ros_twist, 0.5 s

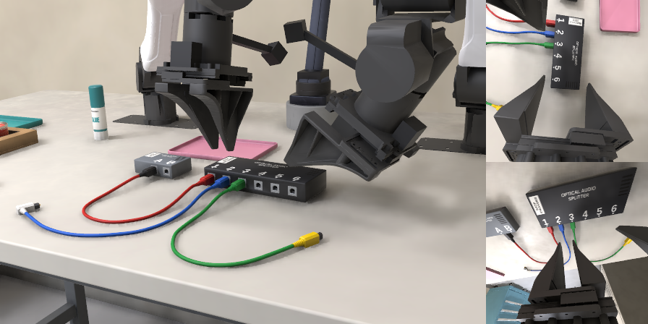R 385 28 71, 20 -1 -98, 7 100 0, 20. L 349 128 60, -9 -55 -83, -98 18 -1, 75. Camera 991 379 256, -84 -45 -29, -46 89 -4

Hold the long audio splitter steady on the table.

right_twist: {linear: {x: 0.003, y: 0.002, z: 0.000}, angular: {x: 0.00, y: -0.01, z: 0.00}}
right_gripper: {position: 0.020}
left_twist: {linear: {x: 0.006, y: 0.000, z: -0.007}, angular: {x: -0.06, y: 0.09, z: 0.14}}
left_gripper: {position: 0.075}
